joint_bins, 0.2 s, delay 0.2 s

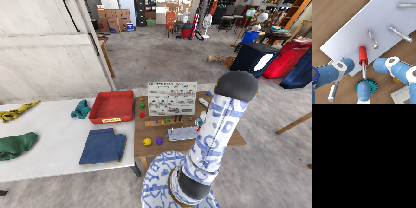R joints 30 27 -10 117 13 35 -69, 391 -241 106, 5 3 -100, 94 34 5, 30, tips 0 -23 147, 20 11 146, -20 12 147. Torso joints 595. Base. Camera 19 142 779, 67 -8 -73, -11 -99 0

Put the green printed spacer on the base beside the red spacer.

116 124 139 130 117 130 116 57 128 128 128 128 128 128 128 128 128 128 128 128 128
